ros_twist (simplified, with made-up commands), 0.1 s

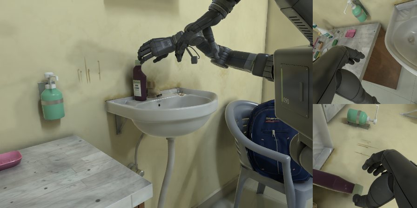R 548 -326 1146, 61 -64 -47, 74 67 5, 57, tips 15 11 124, 21 83 125, 4 83 125, -12 84 122, -28 85 109. L 363 -72 1163, 0 0 -100, -100 0 0, 96, tips 15 12 123, 21 -106 124, 4 -106 125, -13 -107 122, -28 -104 102. Camera 440 676 1185, 8 -97 -23, -100 -7 -4

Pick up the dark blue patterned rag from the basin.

right_twist: {linear: {x: -0.041, y: 0.015, z: -0.078}, angular: {x: 0.62, y: 0.28, z: -0.26}}
right_gripper: {position: 0.057}
right_thumb: {thumb_x: 0.000, thumb_y: 0.000, thumb_z: 0.000}
right_index: {index_x: 0.000, index_y: 0.000, index_z: 0.000}
right_middle: {middle_x: 0.000, middle_y: 0.000, middle_z: 0.000}
right_ring: {ring_x: 0.000, ring_y: -0.017, ring_z: 0.000}
right_little: {little_x: -0.008, little_y: -0.013, little_z: 0.000}
left_twist: {linear: {x: 0.003, y: -0.004, z: -0.001}, angular: {x: 0.00, y: 0.00, z: 0.00}}
left_gripper: {position: 0.096}
left_thumb: {thumb_x: 0.000, thumb_y: 0.000, thumb_z: 0.000}
left_index: {index_x: 0.000, index_y: 0.000, index_z: 0.000}
left_middle: {middle_x: 0.000, middle_y: 0.000, middle_z: 0.000}
left_ring: {ring_x: 0.000, ring_y: 0.000, ring_z: 0.000}
left_little: {little_x: 0.000, little_y: 0.000, little_z: 0.000}
